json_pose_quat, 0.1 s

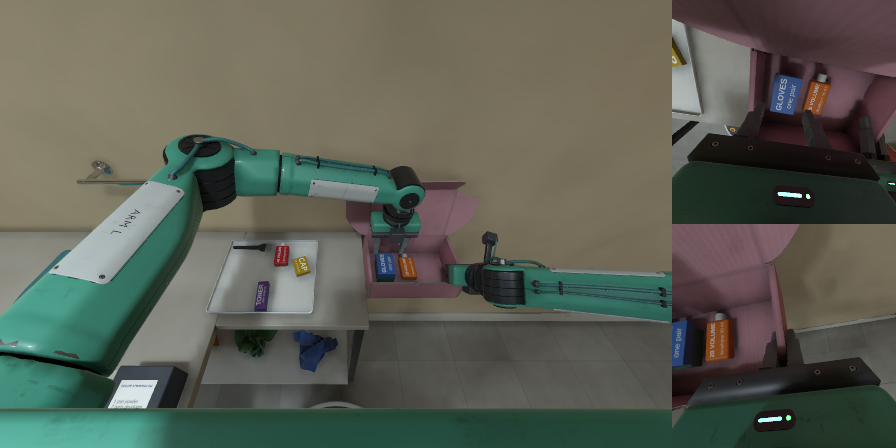R 516 -333 84, 66 0 -76, 0 -100 0, 9. L 539 -144 146, 1 -1 -100, 0 -100 1, 57. Base. Head 0 47. Camera 135 -3 680, 68 0 -73, 0 -100 0
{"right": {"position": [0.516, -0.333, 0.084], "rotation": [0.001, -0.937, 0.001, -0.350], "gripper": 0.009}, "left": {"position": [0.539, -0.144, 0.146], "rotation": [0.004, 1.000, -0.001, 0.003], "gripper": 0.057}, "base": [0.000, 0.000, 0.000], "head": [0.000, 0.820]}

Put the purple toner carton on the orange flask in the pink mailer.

{"right": {"position": [0.516, -0.332, 0.085], "rotation": [0.005, -0.936, 0.003, -0.352], "gripper": 0.000}, "left": {"position": [0.535, -0.110, 0.159], "rotation": [0.005, 1.000, -0.001, 0.003]}}
